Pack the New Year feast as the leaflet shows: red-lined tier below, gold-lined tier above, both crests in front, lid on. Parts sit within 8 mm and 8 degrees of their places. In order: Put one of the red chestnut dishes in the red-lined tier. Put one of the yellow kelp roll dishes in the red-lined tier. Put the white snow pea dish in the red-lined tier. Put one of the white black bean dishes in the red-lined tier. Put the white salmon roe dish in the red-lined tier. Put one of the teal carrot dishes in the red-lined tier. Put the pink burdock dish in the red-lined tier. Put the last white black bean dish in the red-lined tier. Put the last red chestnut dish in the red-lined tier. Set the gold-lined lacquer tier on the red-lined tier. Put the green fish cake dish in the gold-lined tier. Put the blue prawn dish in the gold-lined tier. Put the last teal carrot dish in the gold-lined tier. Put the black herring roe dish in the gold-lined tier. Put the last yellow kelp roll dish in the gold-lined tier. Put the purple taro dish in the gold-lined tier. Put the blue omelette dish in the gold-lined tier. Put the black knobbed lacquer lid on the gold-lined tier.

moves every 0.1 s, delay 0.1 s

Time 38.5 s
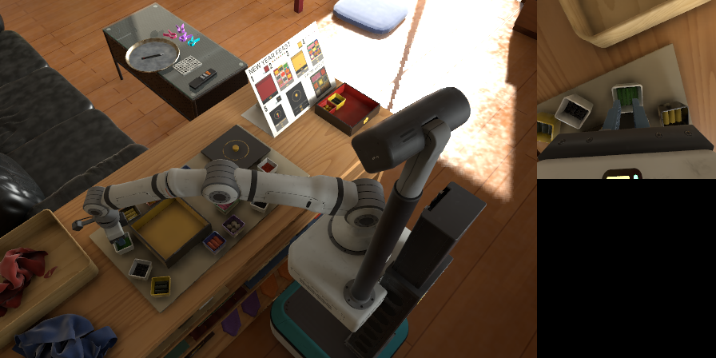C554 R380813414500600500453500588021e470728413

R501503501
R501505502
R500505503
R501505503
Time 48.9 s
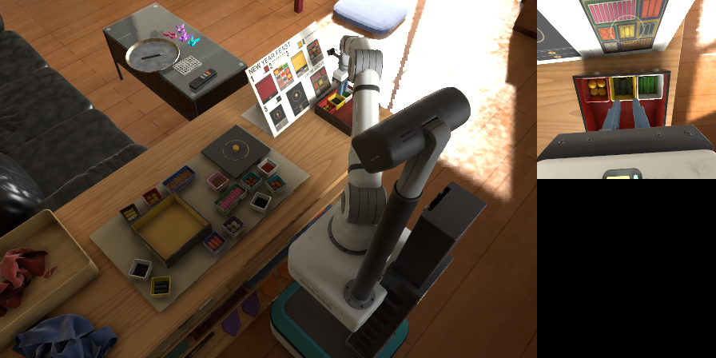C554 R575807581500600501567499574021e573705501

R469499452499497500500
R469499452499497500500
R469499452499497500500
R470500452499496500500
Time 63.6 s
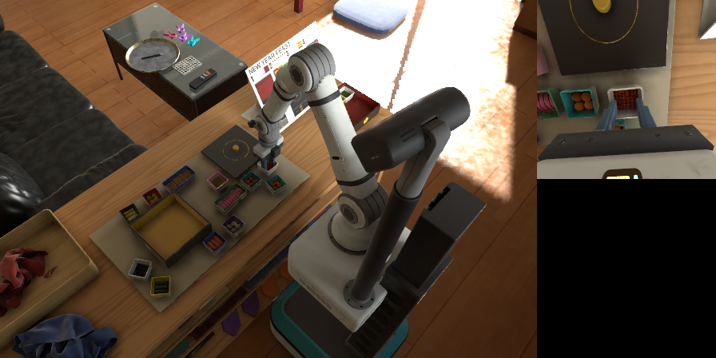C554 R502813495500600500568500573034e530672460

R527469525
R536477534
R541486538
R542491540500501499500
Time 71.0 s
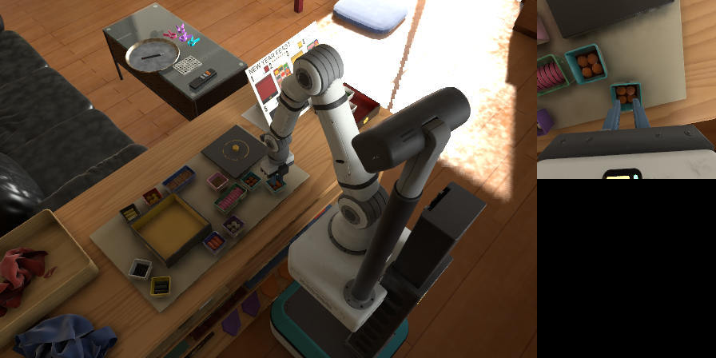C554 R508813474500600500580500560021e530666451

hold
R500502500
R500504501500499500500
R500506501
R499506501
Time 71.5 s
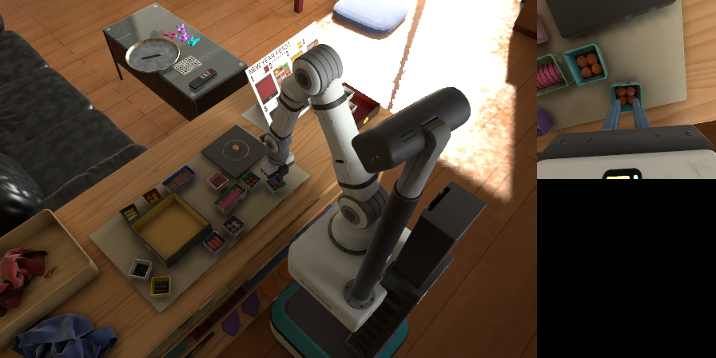C554 R508814474500600500580500560021e530667452

R499506501
R500505501
R501506500
R500506500500500500517
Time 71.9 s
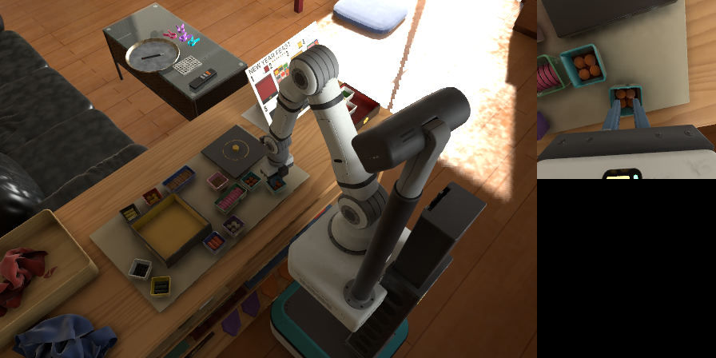C554 R508817474500600500580500560021e528669454

R500505500
hold
R500501500
hold
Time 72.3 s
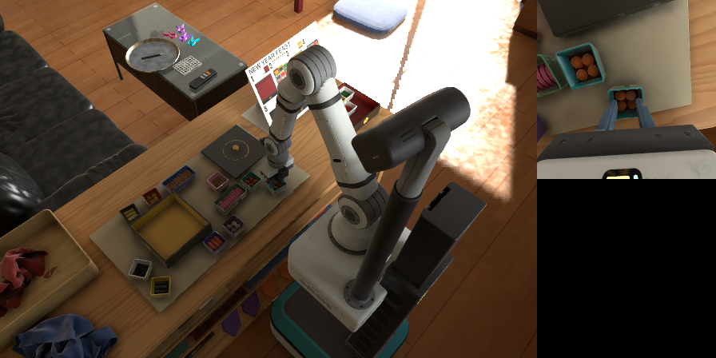C554 R508818474500600500580500560034e527670455

hold
hold
hold
R500494500
R500486500
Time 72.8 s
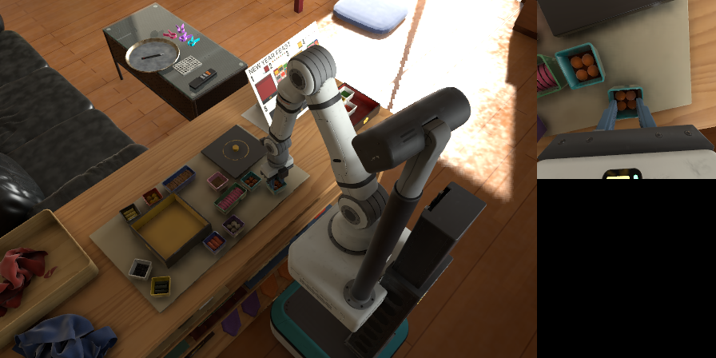C554 R508818474500600500580500560034e527670455

R502472501
R505463505
R515465518500499500500
R525475532
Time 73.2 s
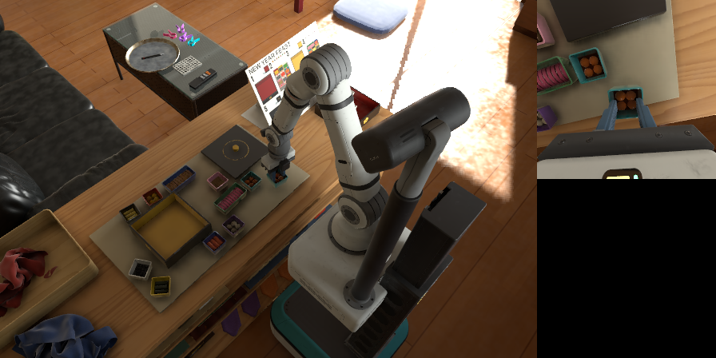C554 R510806476500600500580500560034e534664448

R532485541500498500500
R535492544
R535497544
R535499544500498499500
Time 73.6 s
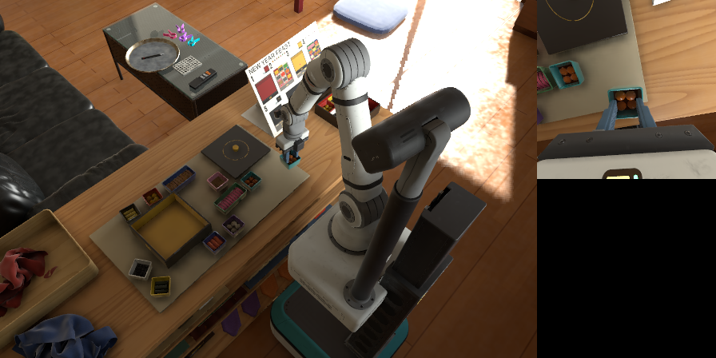C554 R523801492499600500578501562034e545661450

R535500544
R536500544501498499500
R536500545
R535500545500498499500
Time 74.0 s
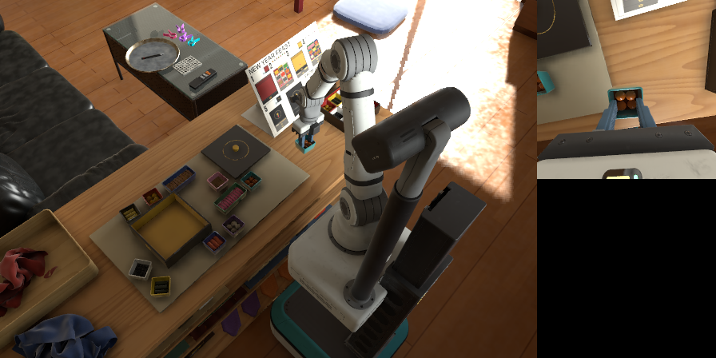C554 R539800513499600500577500564034e554665462

R535500544
R535500544500498499500
R535500544
R535500544501498500500
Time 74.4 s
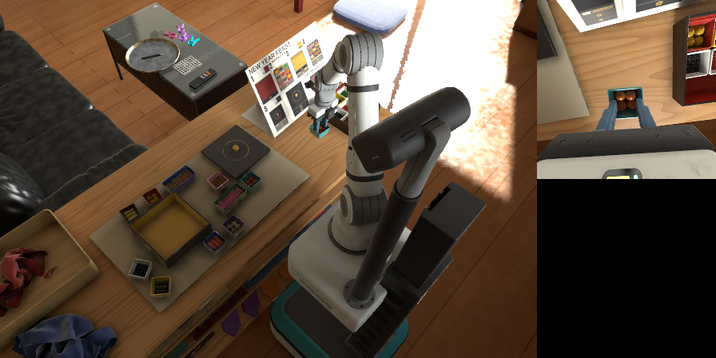C554 R551800529500600499575500566034e559669469

R535500544
R535500544501499500500
R535500544500498499500
R535500544
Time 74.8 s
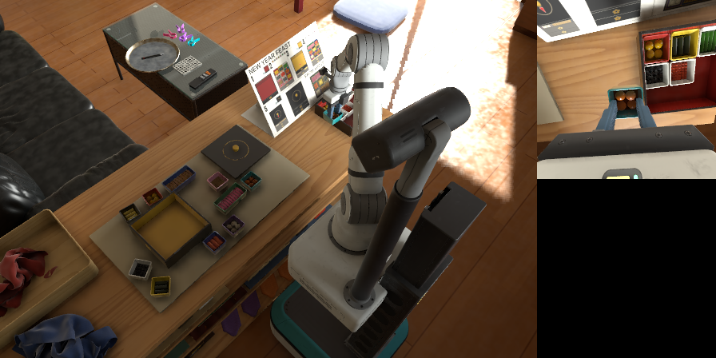C554 R567800550500600499573501568034e568678481

R535499543501499500500
R534500543501499500500
R534500544501498500500
R534502543
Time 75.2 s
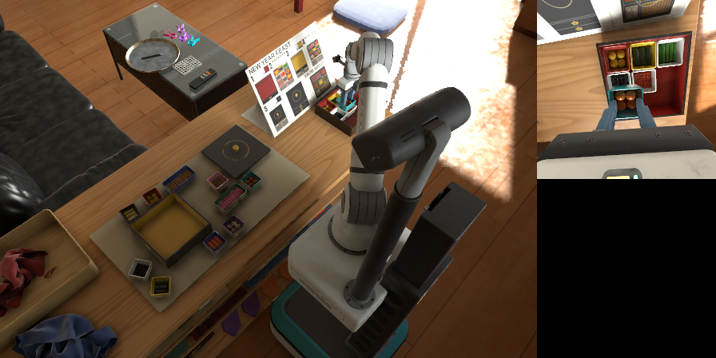C554 R582801568500600500572501570034e575690491

R532504540500499499500
R528506535500499499500
R520507525
R512507515501499500500
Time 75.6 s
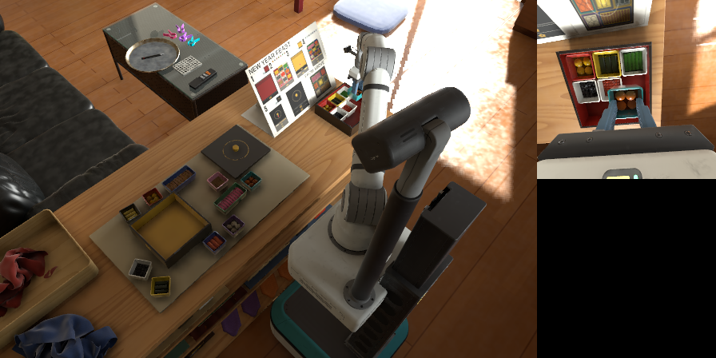C554 R593803582500600499571501571034e581704499

R505505507
R502504503
hold
hold
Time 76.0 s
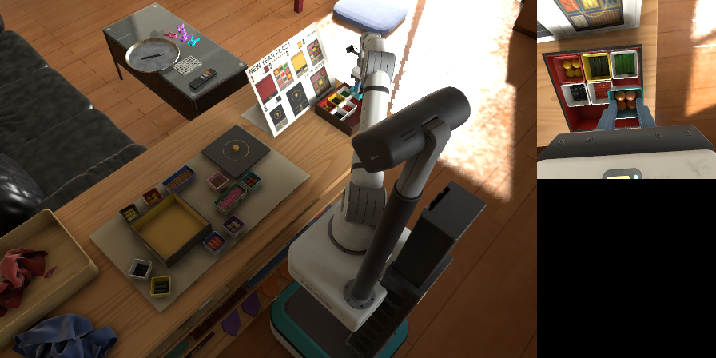C554 R595805584500600500570500571034e582706500

R500500500
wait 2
R500504500
R499509501
R499516501
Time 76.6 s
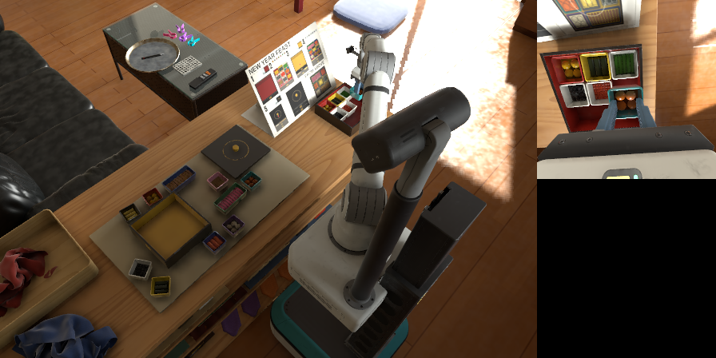C554 R595806584500600500570500571034e582707501

R500521501
R500523500
R500522500
R500517500
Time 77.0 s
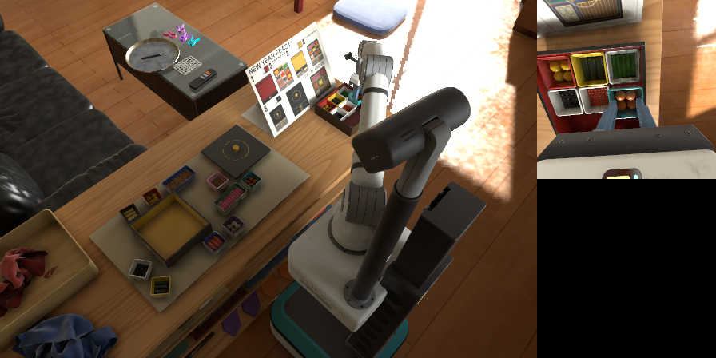C554 R594815585500600500570500571034e582712503

R500512500
R500507500
R500504500
hold
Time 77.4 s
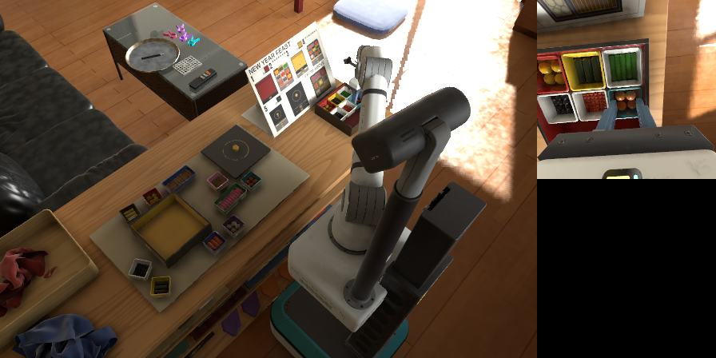C554 R594820585500600500570500571034e582715504

hold
R500501500500499500500
R500501500500499500490
R500501500500500500490
R500501500500500500490
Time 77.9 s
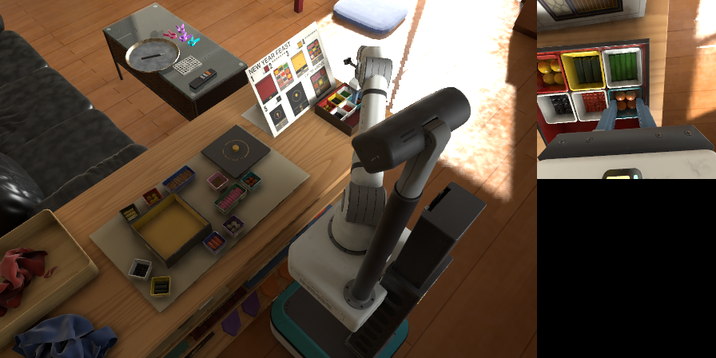C554 R594820585500600500570500572034e582715504

R500500500500500500495
R500498499
R500493500
R500486500
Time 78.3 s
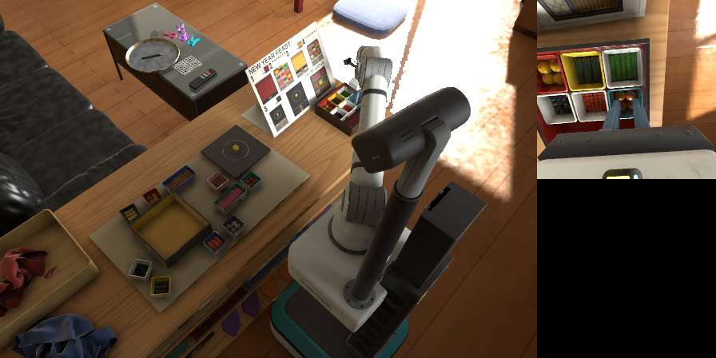C554 R594820585500600500570500572021e582715504

R498472498
R493464494
R479470484
R465484473
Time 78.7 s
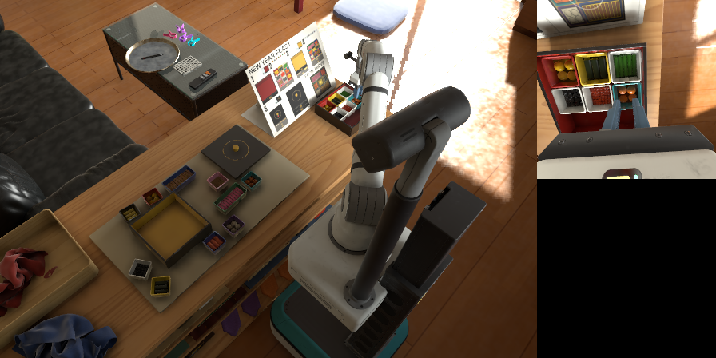C554 R593810584500600501570500572021e581708501

R457494467
R455498466
R455500466
R455500466
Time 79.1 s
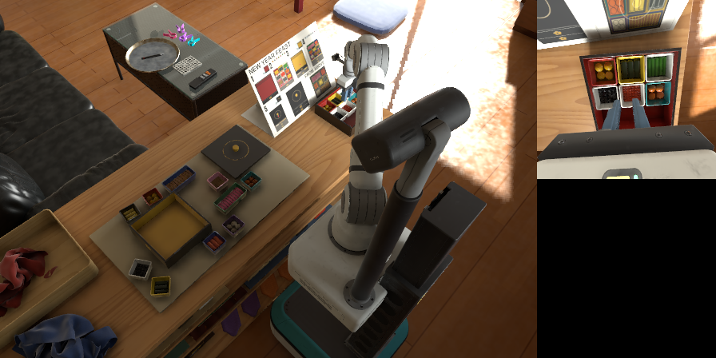C554 R577806571500600501570499571021e573694494

R455499465
R456499465
R455499466499501501500
R455500466
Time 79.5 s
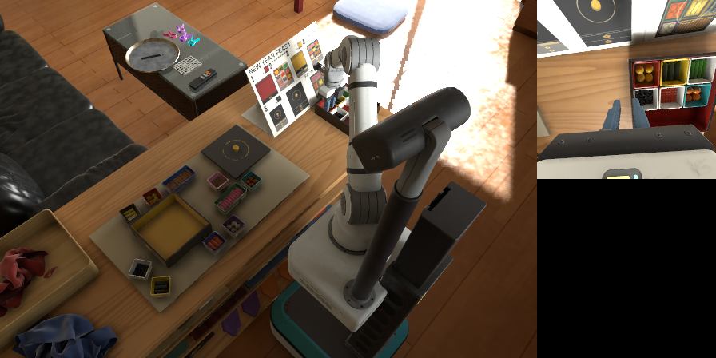C554 R559806557501600501570499571021e563685487

R455500466
R455500466
R456500466
R456500465
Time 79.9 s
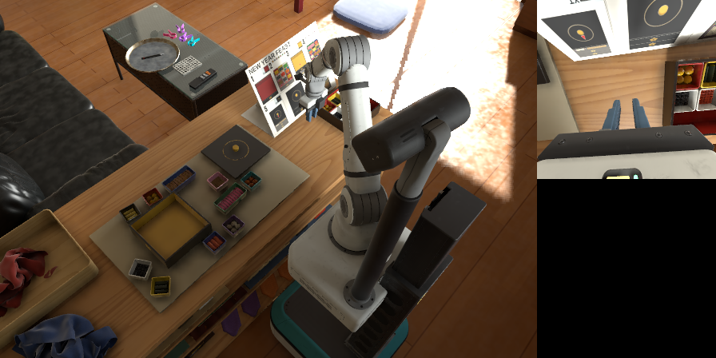C554 R540806543500600500571500571021e554679480

R455500466
R455500466
R455500466
R456499465
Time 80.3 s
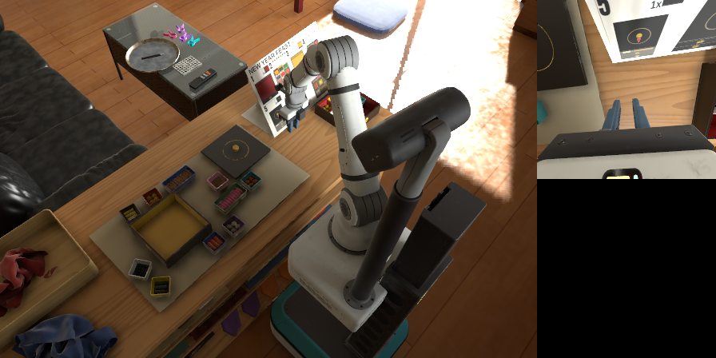C554 R521806529500600500571500571021e544675473

R455499465
R455500466
R455500466
R456500466
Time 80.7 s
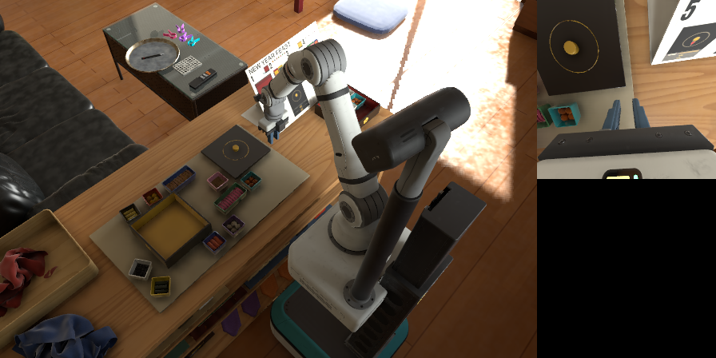C554 R501806513500600500571499571021e531673464

R456500466
R455500466
R455500465
R455500465
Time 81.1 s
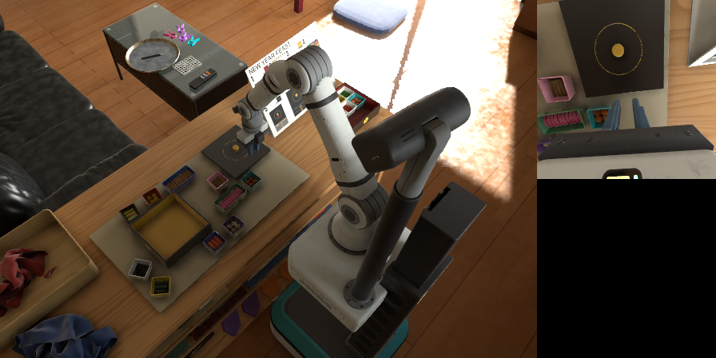C554 R482806498501600500571499571021e522674456

R456502466
R456504467
R460508469
R465511473
